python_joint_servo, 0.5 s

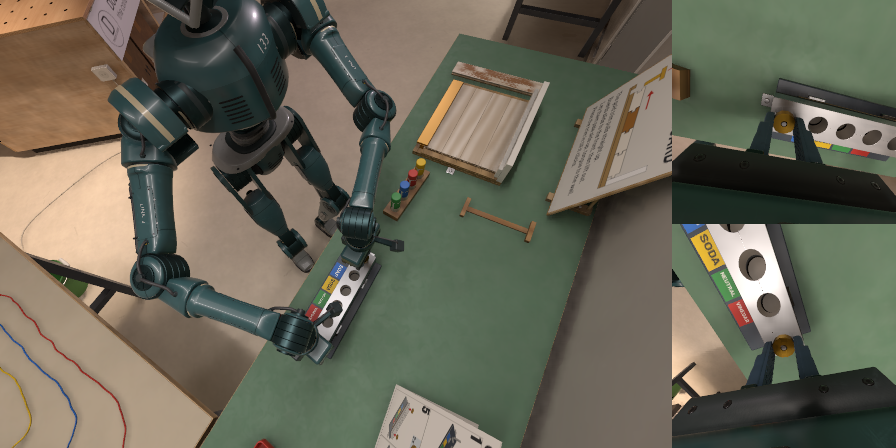R joints 63 42 -64 71 -111 91 -71, 550 -315 896, -1 0 -100, 100 9 -1, 27. L joints 66 -7 -72 57 -121 94 73, 499 -79 896, 0 0 -100, 23 -97 0, 27. Torso joints 437. Base. Camera 695 -250 1663, -37 23 -90, 73 68 -13
right.servo_j([1.103, 0.727, -1.116, 1.235, -1.935, 1.583, -1.234])
right.gripper.move(0.027)
left.servo_j([1.160, -0.129, -1.255, 0.994, -2.114, 1.634, 1.269])
left.gripper.move(0.027)
torso.move(0.437)
base.move(0.000, 0.000, 0.000)

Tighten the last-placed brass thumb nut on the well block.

right.servo_j([1.054, 0.708, -1.019, 1.234, -1.991, 1.621, -0.120])
right.gripper.move(0.021)
left.servo_j([1.221, -0.113, -1.365, 0.994, -1.995, 1.576, 0.165])
left.gripper.move(0.021)
torso.move(0.435)
